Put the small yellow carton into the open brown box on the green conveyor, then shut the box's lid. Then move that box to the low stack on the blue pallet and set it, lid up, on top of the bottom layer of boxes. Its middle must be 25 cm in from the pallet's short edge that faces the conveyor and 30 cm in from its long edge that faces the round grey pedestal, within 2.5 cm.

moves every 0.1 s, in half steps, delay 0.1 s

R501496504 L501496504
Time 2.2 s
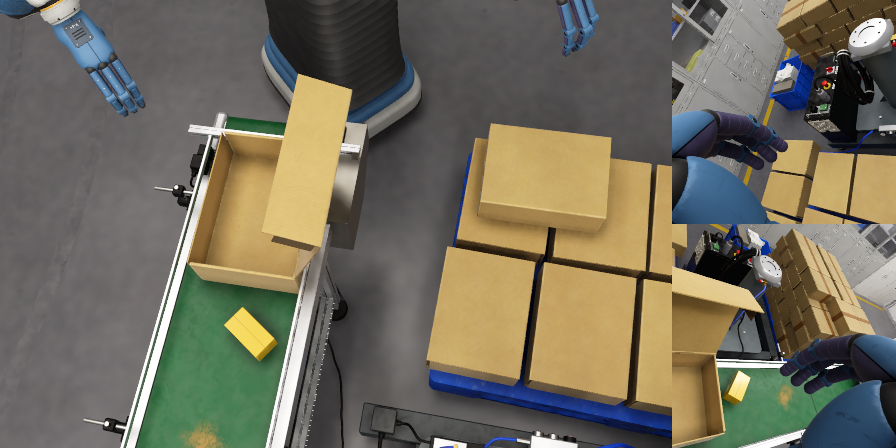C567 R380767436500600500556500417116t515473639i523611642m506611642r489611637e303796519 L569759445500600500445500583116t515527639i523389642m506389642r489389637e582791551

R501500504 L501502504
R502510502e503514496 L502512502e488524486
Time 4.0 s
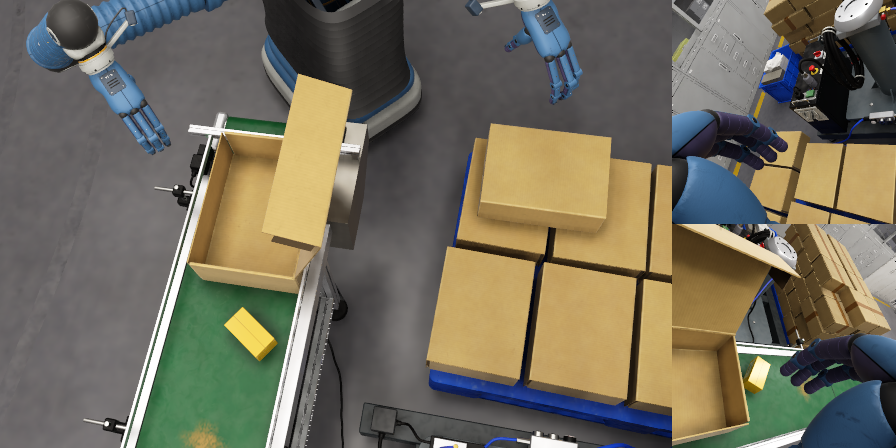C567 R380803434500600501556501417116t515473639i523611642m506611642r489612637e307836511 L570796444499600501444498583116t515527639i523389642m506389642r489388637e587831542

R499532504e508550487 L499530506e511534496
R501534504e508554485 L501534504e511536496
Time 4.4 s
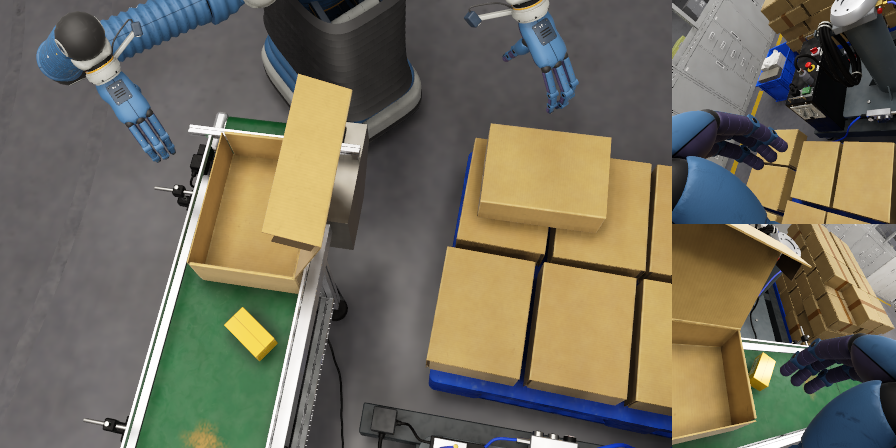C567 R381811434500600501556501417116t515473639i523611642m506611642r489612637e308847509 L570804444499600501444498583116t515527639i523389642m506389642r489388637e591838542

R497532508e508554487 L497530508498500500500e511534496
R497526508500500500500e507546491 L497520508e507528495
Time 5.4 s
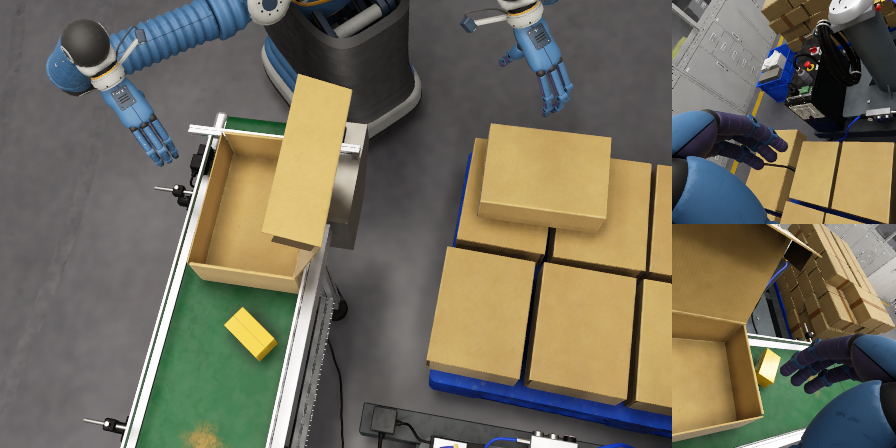C567 R380817436500600500556500417116t515473639i523611642m506611642r489612637e310858507 L568809445500600500444500583116t515527639i523389642m506389642r489388637e594844543

R500498502
R500502498500502498500
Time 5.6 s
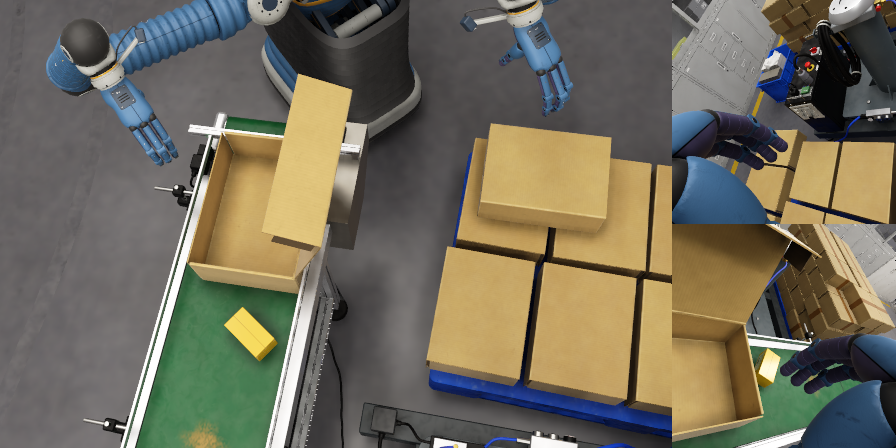C567 R379817436500600500556500417116t515473639i523611642m506611642r489612637e310858507 L568809446500600500444500583116t515527639i523389642m506389642r489388637e594844543

R499504496500504498500
R497504493500504498500e501510496
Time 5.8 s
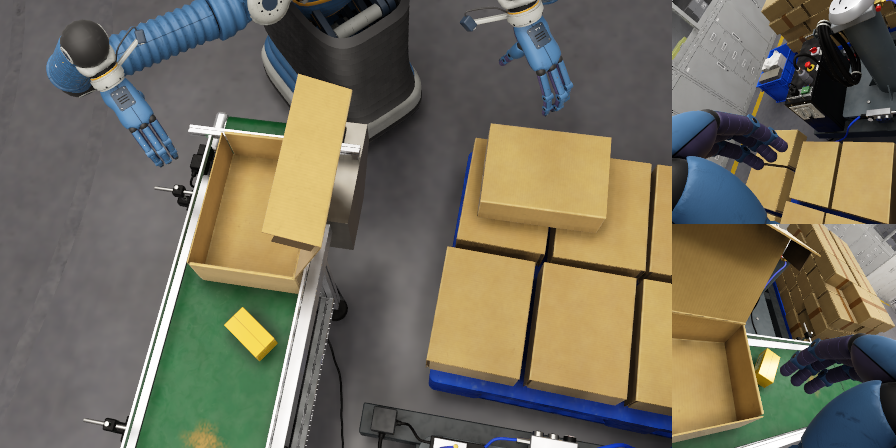C567 R379818435501600500555500416116t515473639i523611642m506611642r489612637e310858507 L568809446500600500444500583116t515527639i523389642m506389642r489388637e594844543

R495506491502506498500e498508502
R496508489503508496500e498514498
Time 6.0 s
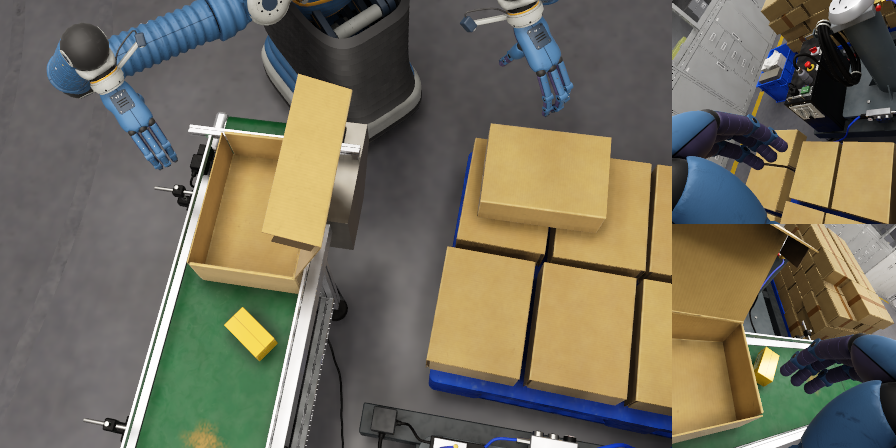C567 R379819434502600501553500415116t515473639i523611642m506611642r489612637e310859507 L568809445500600500444500583116t515527639i523389642m506389642r489388637e594844543

R496510487501508496500e501516492
R495512483501508496500e501518492
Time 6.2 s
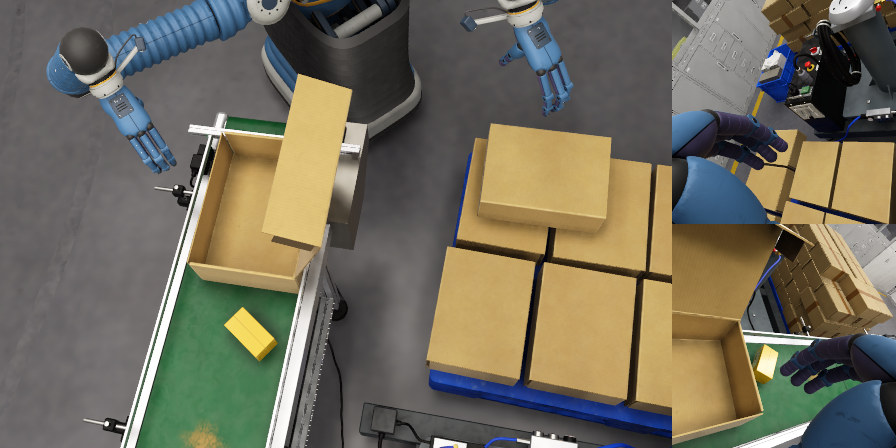C567 R379820433503600502551500414116t515473639i523611642m506611642r489612637e309859507 L569809446500600500444500583116t515527639i523389642m506389642r489388637e594844543

R495516481503510494500e501518492
R495518479503510494500e501518492
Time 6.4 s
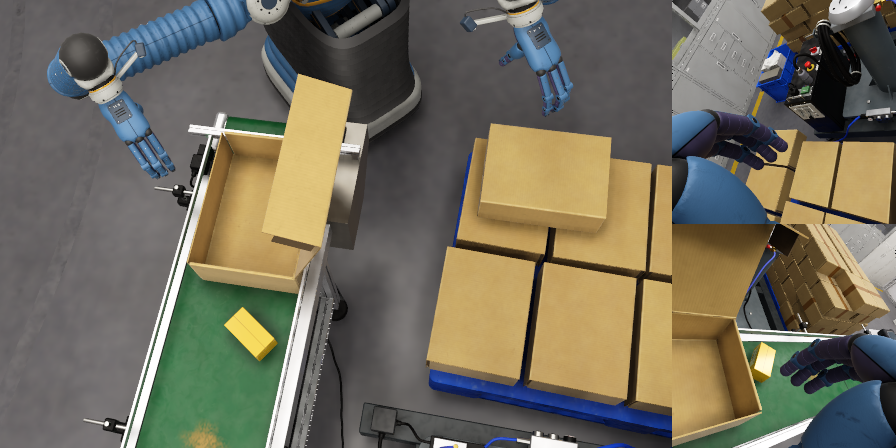C567 R378822430505600502548500412116t515473639i523611642m506611642r489612637e309861507 L569809445500600500444500583116t515527639i523389642m506389642r489388637e594844543

R494518477503512494500e501520492
R494520475503512494500e501522492
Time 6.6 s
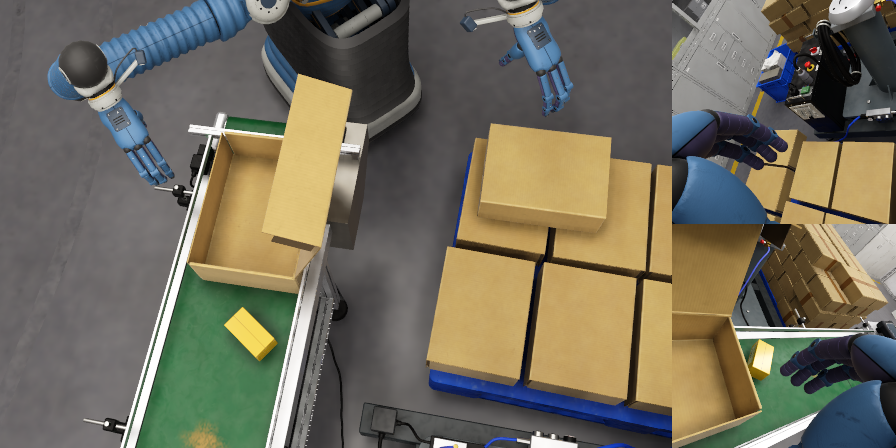C567 R378824428507600503544500410116t515473639i523611642m506611642r489612637e309862507 L568809445500600500444500583116t515527639i523389642m506389642r489388637e594844543

R496522473503512494500e501522492
R496524471503514494500e501522492
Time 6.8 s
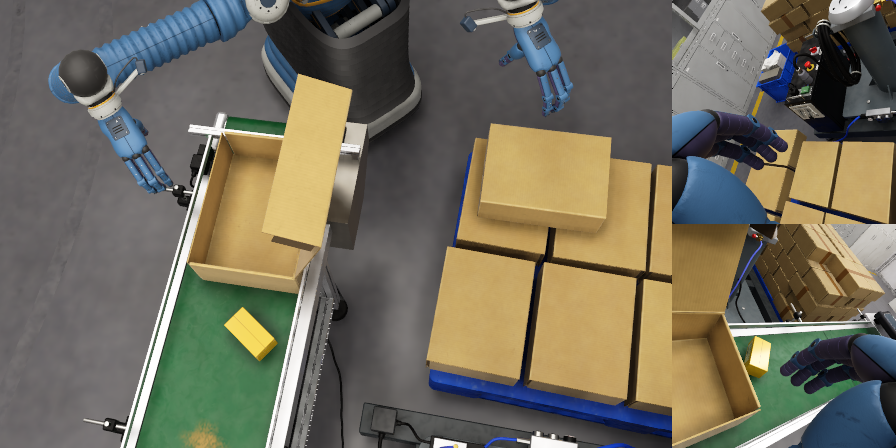C567 R377827425510599505540500408116t515473639i523611642m506611642r489612637e309864506 L569809445500600500444500583116t515527639i523389642m506389642r489388637e594844543

R495526469503514492500e504526486
R497528467503514492500e504528486
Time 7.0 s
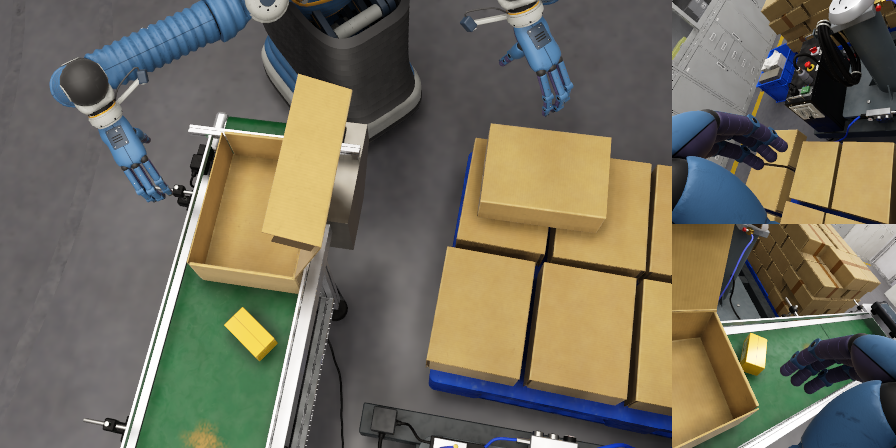C567 R377830421512599505535501406116t515473639i523611642m506611642r489612637e309865506 L568809445500600500444500583116t515527639i523389642m506389642r489388637e594844543

R499530465503516492500e507524483
R502530464503516494500e506524485
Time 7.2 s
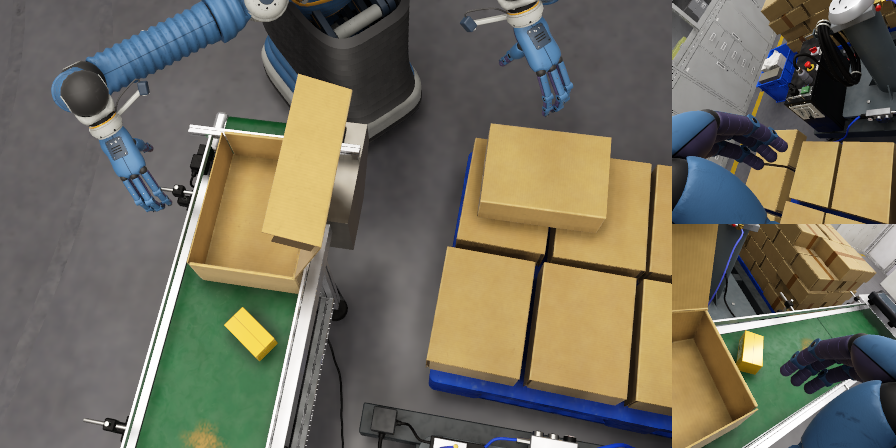C567 R377833417516599506530501405116t515473639i523611642m506611642r489612637e309867505 L568809445500600500444500583116t515527639i523389642m506389642r489388637e594844543

R504530462503516494500e506522485
R506532460503516492500e507522483
